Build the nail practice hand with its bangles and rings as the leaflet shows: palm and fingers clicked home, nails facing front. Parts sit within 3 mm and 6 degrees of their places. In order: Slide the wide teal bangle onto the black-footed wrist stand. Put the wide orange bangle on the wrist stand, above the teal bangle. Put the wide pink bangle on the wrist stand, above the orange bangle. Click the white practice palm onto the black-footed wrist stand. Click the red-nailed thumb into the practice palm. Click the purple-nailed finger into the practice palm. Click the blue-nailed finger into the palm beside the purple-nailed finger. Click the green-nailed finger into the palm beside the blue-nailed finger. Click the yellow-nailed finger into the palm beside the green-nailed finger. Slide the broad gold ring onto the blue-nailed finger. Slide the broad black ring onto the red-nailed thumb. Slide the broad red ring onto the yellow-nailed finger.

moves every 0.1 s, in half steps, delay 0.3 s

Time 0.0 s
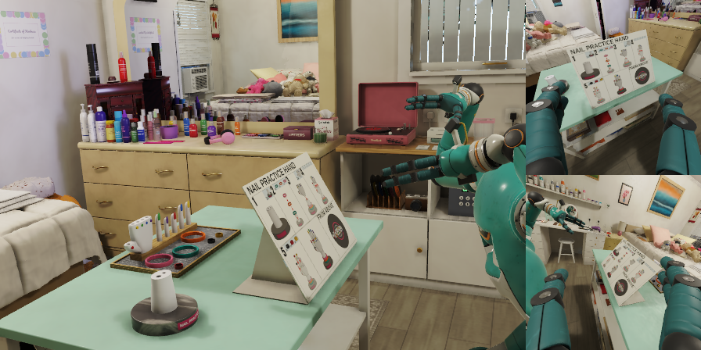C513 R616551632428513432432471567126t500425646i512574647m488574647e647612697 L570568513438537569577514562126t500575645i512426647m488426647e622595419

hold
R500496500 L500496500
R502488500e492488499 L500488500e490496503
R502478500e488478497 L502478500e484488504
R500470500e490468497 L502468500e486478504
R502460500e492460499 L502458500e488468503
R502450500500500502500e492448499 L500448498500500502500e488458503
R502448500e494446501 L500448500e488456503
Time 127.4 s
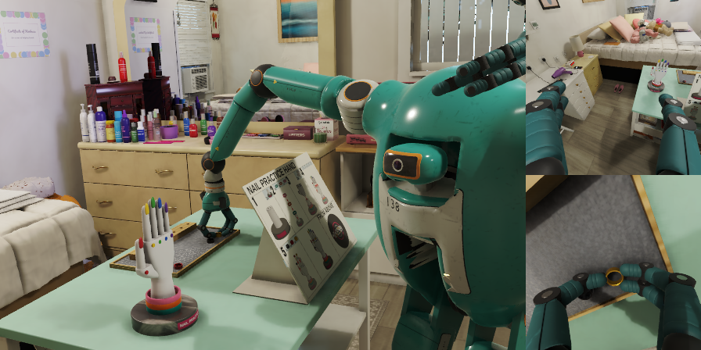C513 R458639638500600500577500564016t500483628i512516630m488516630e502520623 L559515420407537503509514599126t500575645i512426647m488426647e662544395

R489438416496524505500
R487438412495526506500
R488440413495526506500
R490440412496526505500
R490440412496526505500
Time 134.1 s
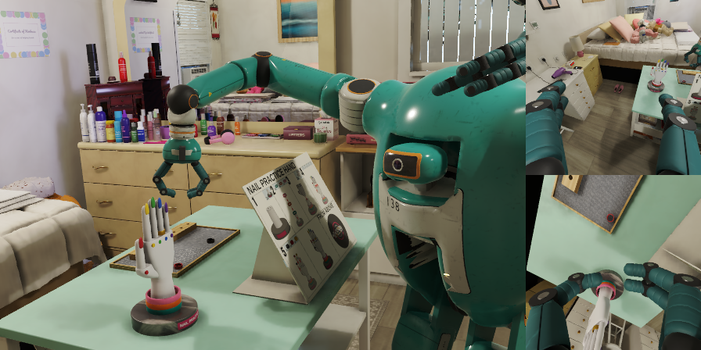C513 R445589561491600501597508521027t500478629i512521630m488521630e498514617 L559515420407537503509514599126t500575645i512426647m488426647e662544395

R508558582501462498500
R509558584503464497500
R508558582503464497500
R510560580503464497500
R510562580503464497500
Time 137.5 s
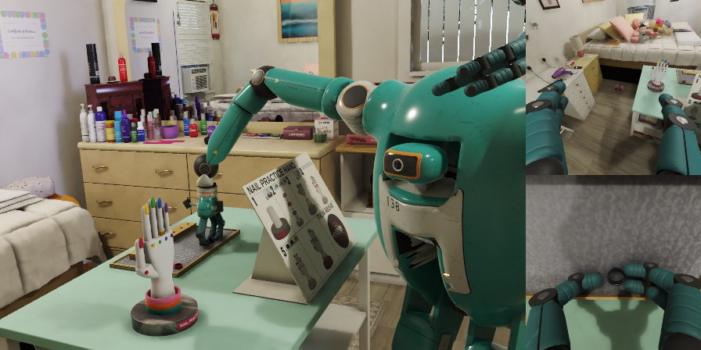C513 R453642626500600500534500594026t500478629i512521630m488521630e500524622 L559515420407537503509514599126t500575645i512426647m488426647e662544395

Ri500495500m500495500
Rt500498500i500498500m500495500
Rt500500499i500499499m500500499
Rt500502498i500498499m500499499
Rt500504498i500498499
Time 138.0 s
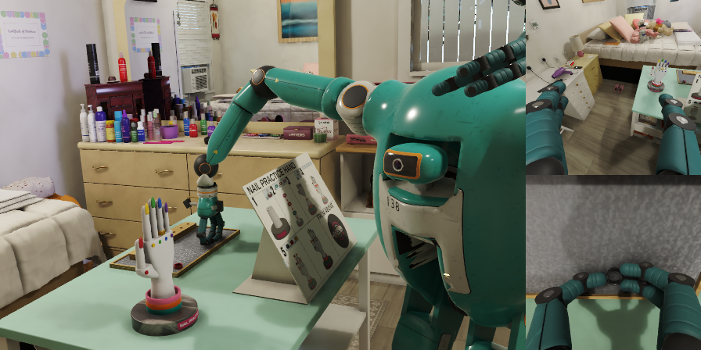C513 R453642626500600500534500594016t500483630i512516631m488516631e500524622 L559515420407537503509514599126t500575645i512426647m488426647e662544395

Rt500504498i500497499m500498499
Rm500497499
hold
Rt500503499
hold
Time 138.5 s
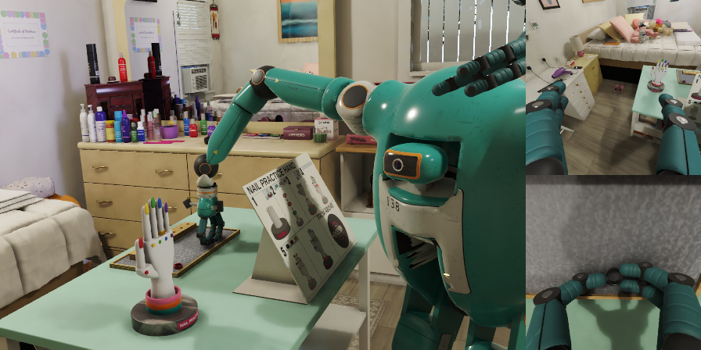C513 R453642626500600500534500594016t500483629i512515630m488515630e500524622 L559515420407537503509514599126t500575645i512426647m488426647e662544395

hold
R500482497
R499462492500496500500
R496442473502488501500
R493432448502478504500
R490430427503470505500
R489434416503466505500
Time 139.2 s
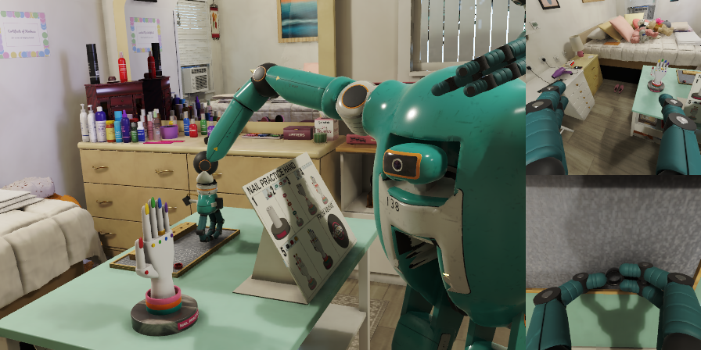C513 R453638625500600500533500594016t500483629i512515631m488515630e501521622 L559515420407537503509514599126t500575645i512426647m488426647e662544395

R487434412503464505500
R488434413502462507500
R490436412502462507500
R488436413503464505500
R485436411503464505500
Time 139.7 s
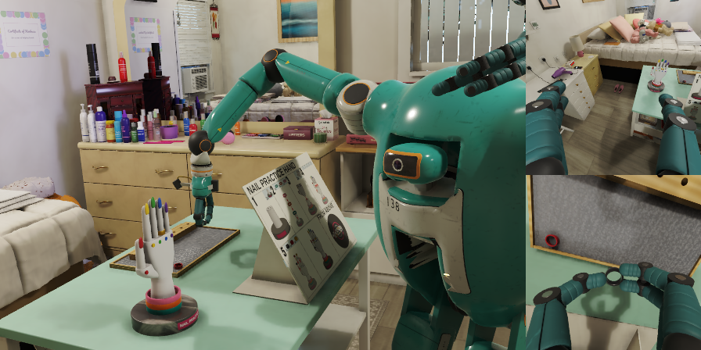C513 R450620606495600502506498600015t500483629i512515631m488515630e507512624 L559515420407537503509514599126t500575645i512426647m488426647e662544395

R486436409503462505500
R488436410502462507500
R488436413502464507500
R488436413503464505500
R487436412503464505500
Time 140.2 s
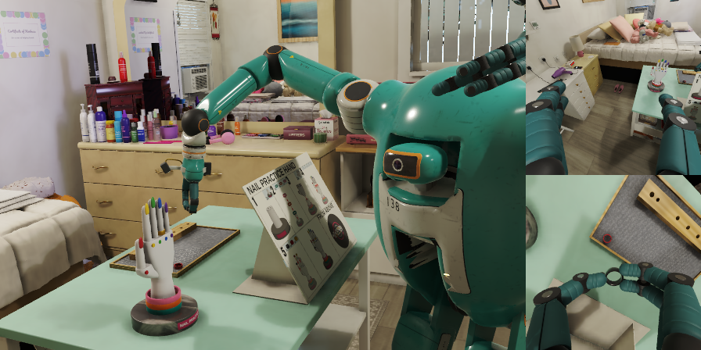C513 R446603582488599502472495596015t500483629i512515631m488515630e507511623 L559515420407537503509514599126t500575645i512426647m488426647e662544395

R486438409503462505500e464508468
R486440409502462504500e459502456
R485442408503462503500
R486448409504464501500
R485452405503464500500
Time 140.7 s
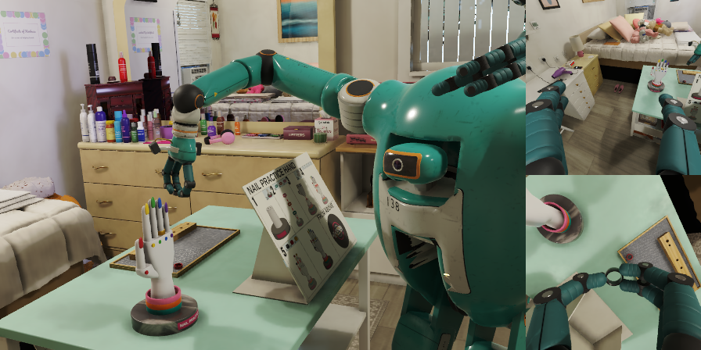C513 R442585558482598499441490580015t500483629i512515631m488515630e499513617 L559515420407537503509514599126t500575645i512426647m488426647e662544395

R485458405504464498500
R485468405505464494500
R483476404505464491500
R481486402506466489500t500502500i500496498
R483496404509468486500
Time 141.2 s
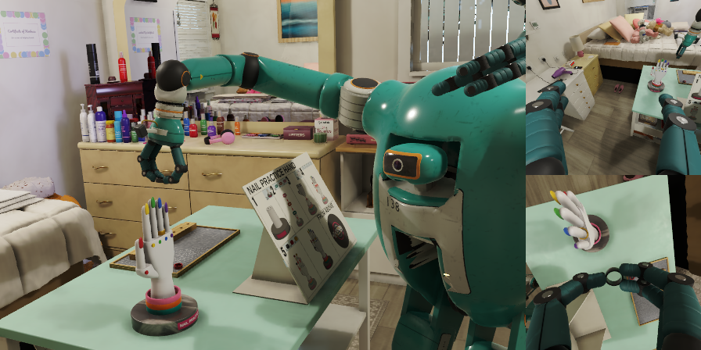C513 R438571533482598496417488555015t500483629i512515631m488515630e486514601 L559515420407537503509514599126t500575645i512426647m488426647e662544395

R483504406507468485500
R485514413506470487500
R489544444505480491500
R495570475
R497568495
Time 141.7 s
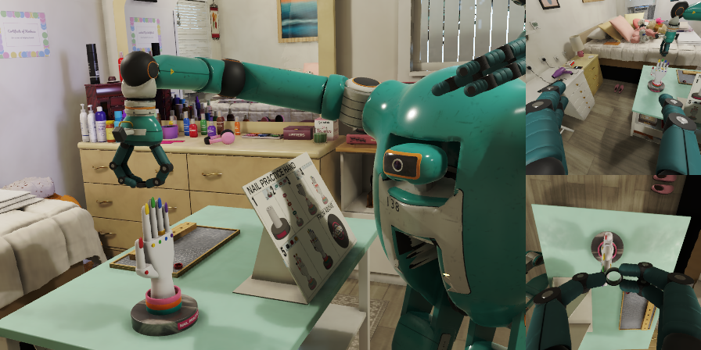C513 R434569507496600498403496526016t500482629i512515630m488515630e476517572 L559515420407537503508514599126t500575645i512426647m488426647e662544395

R497546500
R499522502
R500508500
hold
hold
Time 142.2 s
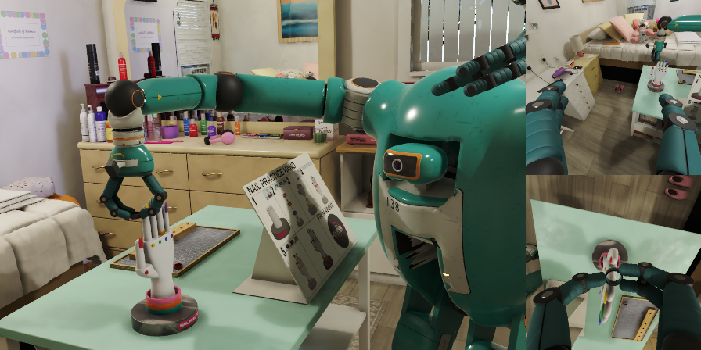C513 R432583500500600500401500517016t500482629i512515630m488515630e474525562 L559515420407537503509514599126t500575645i512426647m488426647e662544395

R500518500
R499534502
R500542503
R499540502e500510500
R500536500
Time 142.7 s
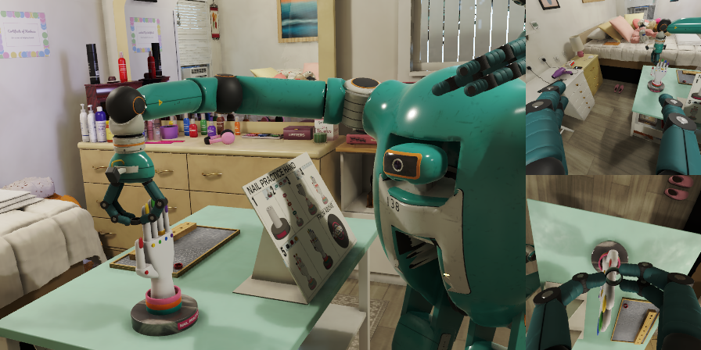C513 R432586500500600500402500517016t500482630i512515630m488515630e474525563 L559515420407537503509514599126t500575645i512426647m488426647e662544395

R500526500
R500518500
hold
hold
hold
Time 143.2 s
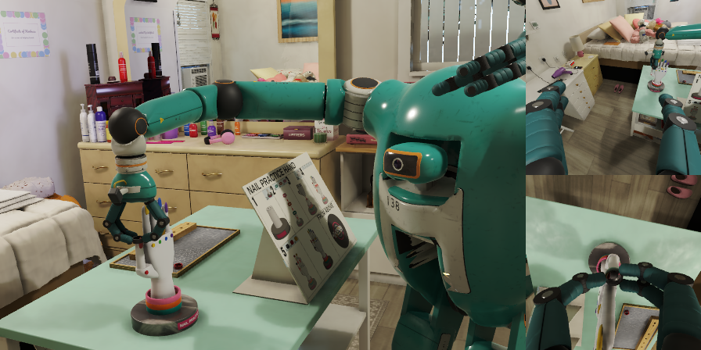C513 R432595500500600500402500517016t500482630i512515630m488515630e474529563 L559515420407537503509514599126t500575645i512426647m488426647e663544395

R500506500507500498500
R500514500513500497500
R500522497520500498500
R498530499523500498500
R498540499515500497500
